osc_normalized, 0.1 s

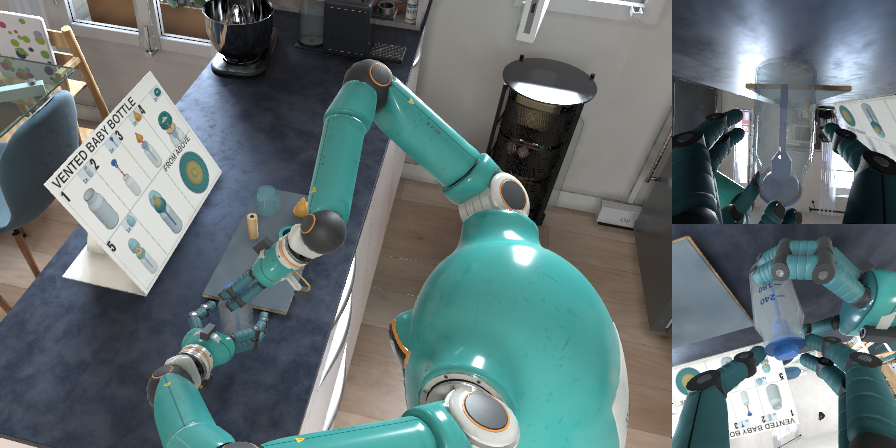R 474 47 138, 66 10 -75, 5 98 17, 39, tips 0 -28 145, 12 30 147, -12 25 146. L 478 55 66, 0 -94 -34, 100 0 1, 89, tips 0 54 146, 12 -53 147, -12 -53 147. Base. Camera 106 693 995, 20 -70 -69, -95 -32 4

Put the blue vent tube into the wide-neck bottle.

[0.000, 0.000, 0.000, 0.000, 0.000, 0.000, 0.38, 0.000, -0.013, 0.000, 0.000, 0.020, 0.000, 0.000, 0.000, 0.000, 0.000, 0.000, 0.000, 0.000, 0.000, 0.000, -0.05, 0.000, 0.000, 0.000, 0.000, 0.000, 0.000, 0.000, 0.000, 0.000, 0.000, 0.000, 0.000]
